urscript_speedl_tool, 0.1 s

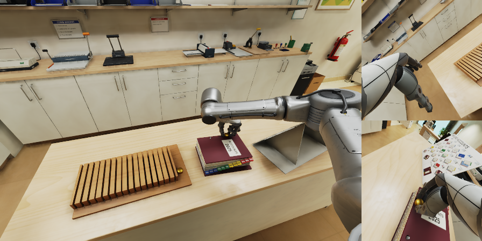R 225 503 538, 0 100 0, 99 0 10, 17, tips 15 32 134, 26 65 135, 7 65 135, -11 47 60. L -566 210 176, 0 100 0, 21 0 -98, 104, tips 9 10 133, 25 -112 135, 6 -113 135, -11 -113 131. Base. Head -12 38. Camera 588, 0 62 79, 100 0 0

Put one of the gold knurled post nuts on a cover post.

speedl(in_tool([0.000, 0.000, 0.000, 0.00, 0.00, 0.00]), a=5) # right
rq_move(250) # right
set_thumb([0.005, -0.070, 0.025]) # right
set_index([0.009, 0.050, 0.020]) # right
set_middle([0.001, 0.020, 0.006]) # right
set_ring([0.000, 0.000, 0.000]) # right
speedl(in_tool([0.000, 0.000, 0.000, 0.00, 0.00, 0.00]), a=5) # left
rq_move(0) # left
set_thumb([0.000, 0.000, 0.000]) # left
set_index([0.000, 0.000, 0.000]) # left
set_middle([0.000, 0.000, 0.000]) # left
set_ring([0.000, 0.000, 0.000]) # left
set_base([0.000, 0.000, 0.00])
set_head([0.00, 0.00])
